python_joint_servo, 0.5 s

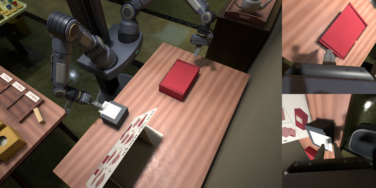R joints 37 19 -53 122 57 64 -47, 225 -442 99, 55 32 -77, -81 -2 -59, 28. L joints 12 48 23 75 -15 60 -46, 573 125 142, 0 -41 -91, -84 -50 22, 0. Torso joints 498. Base. Camera 739 -731 955, -33 45 -83, 86 50 -7
right.servo_j([0.639, 0.338, -0.922, 2.133, 0.998, 1.110, -0.818])
right.gripper.move(0.028)
left.servo_j([0.210, 0.834, 0.404, 1.303, -0.260, 1.054, -0.798])
left.gripper.move(0.000)
torso.move(0.498)
base.move(0.000, 0.000, 0.000)

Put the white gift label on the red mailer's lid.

right.servo_j([0.611, 0.365, -0.882, 2.150, 1.057, 1.061, -0.820])
left.servo_j([0.211, 0.833, 0.405, 1.304, -0.260, 1.053, -0.798])
